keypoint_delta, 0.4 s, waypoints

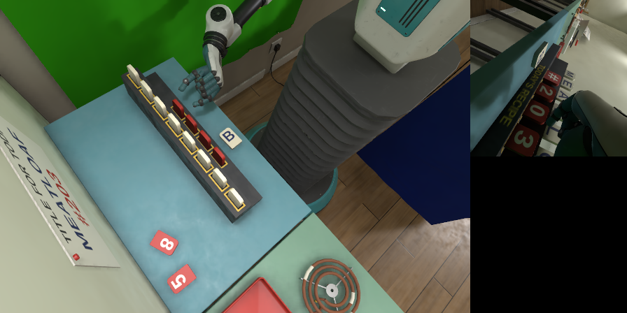R -50 656 444, -73 29 -62, 64 0 -77, 29, tips 15 16 125, 15 77 125, 6 44 74, -10 40 66, -22 39 60. Base. Camera 738, 10 92 38, 99 -11 0

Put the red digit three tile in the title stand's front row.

R545478509485497516513498483t500485500i500515500m500500500r500500500l500500500 B500500500
